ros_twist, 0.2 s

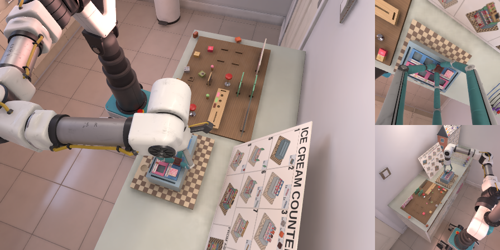R 552 -415 954, -1 -3 -100, 7 -100 3, 18, tips 0 -12 198, 15 7 199, -16 7 199. Base. Camera 695 -618 1615, -22 43 -88, 92 39 -4

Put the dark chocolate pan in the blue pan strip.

twist: {linear: {x: 0.000, y: 0.000, z: 0.000}, angular: {x: 0.00, y: 0.00, z: 0.00}}
gripper: {position: 0.003}
thumb: {thumb_x: 0.000, thumb_y: 0.000, thumb_z: 0.000}
index: {index_x: 0.008, index_y: 0.001, index_z: 0.003}
middle: {middle_x: -0.014, middle_y: -0.001, middle_z: 0.006}
cmd_vel: {linear: {x: 0.000, y: 0.000}, angular: {z: 0.00}}
